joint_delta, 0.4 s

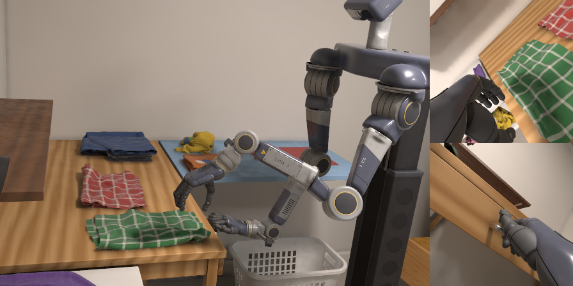R joints -39 -1 27 31 13 66 -6, 454 -171 708, 85 0 -53, 53 1 85, 0, tips 54 100 78, 22 61 96, 4 58 92, -13 64 98, -32 63 75. L joints 17 37 -43 85 12 -73 20, 597 94 953, 7 -1 -100, -98 17 -7, 51, tips 14 -14 124, 21 -79 125, 4 -80 125, -12 -80 121, -28 -82 110. Torso joints 653. Base. Camera 930 1308 1493, -29 -92 -27, -96 27 9

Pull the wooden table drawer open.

R475445411526617536475500t500500500i500498498m500499498r501498499l500498498 L500500500500500500500501t500500500i500500499m500500500r500500500l500500500 B500500500
